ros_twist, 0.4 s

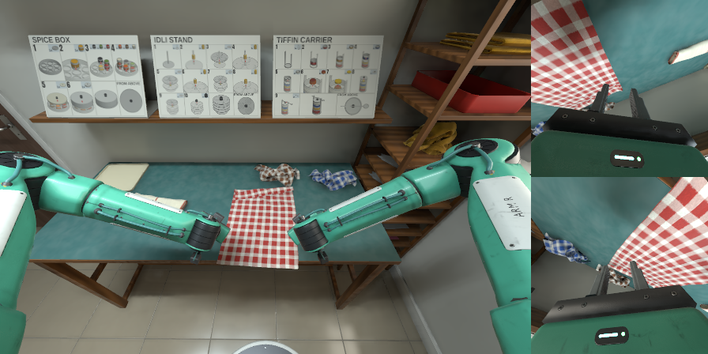R 539 -134 911, 65 -8 -75, -44 77 -46, 39. L 543 180 909, 66 8 -75, 36 83 41, 39. Base. Head 0 42. Camera 140 0 1506, 74 0 -67, 0 -100 0

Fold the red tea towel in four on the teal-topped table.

right_twist: {linear: {x: -0.088, y: 0.010, z: -0.040}, angular: {x: -0.36, y: -0.26, z: 0.40}}
right_gripper: {position: 0.039}
left_twist: {linear: {x: -0.081, y: -0.001, z: -0.039}, angular: {x: 0.43, y: -0.24, z: -0.44}}
left_gripper: {position: 0.039}
cmd_vel: {linear: {x: 0.000, y: 0.000}, angular: {z: 0.000}}
head: {pan: 0.00, tilt: 0.00}
